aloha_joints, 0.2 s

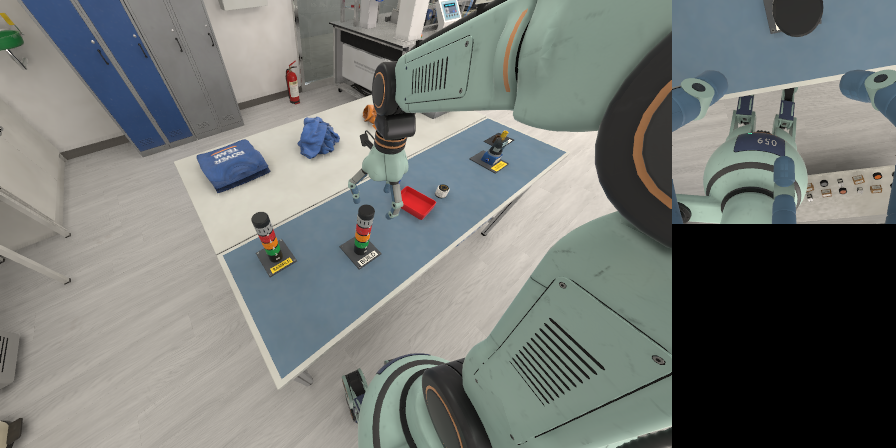R joints 3 0 109 0 65 108, 385 -22 331, -1 0 -100, -37 -93 0, 85, tips 0 -50 146, 44 25 146, -43 25 146. Torso joints 286. Base. Camera 44 188 730, 59 -18 -79, -29 -96 0
[0.060, -0.006, 1.901, 0.007, 1.130, 1.886, 0.59, 0.000, -0.050, 0.146, 0.044, 0.025, 0.146, -0.043, 0.025, 0.146, 0.286, 0.000, 0.000, 0.000]

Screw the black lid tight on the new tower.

done
